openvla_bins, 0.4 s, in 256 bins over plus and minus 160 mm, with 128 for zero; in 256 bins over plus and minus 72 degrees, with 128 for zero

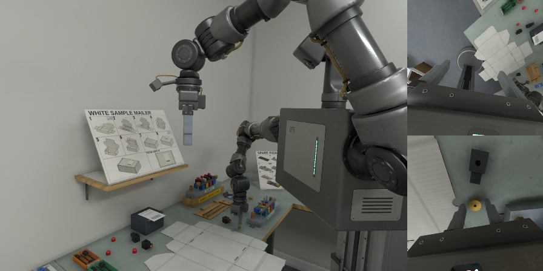R 174 447 1197, -3 99 13, 49 -10 87, 42. L -44 5 635, -3 99 12, -8 -12 99, 110. Camera 605, 3 -99 -12

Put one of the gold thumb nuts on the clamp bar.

128 131 129 128 128 128 38 128 128 128 128 128 128 255
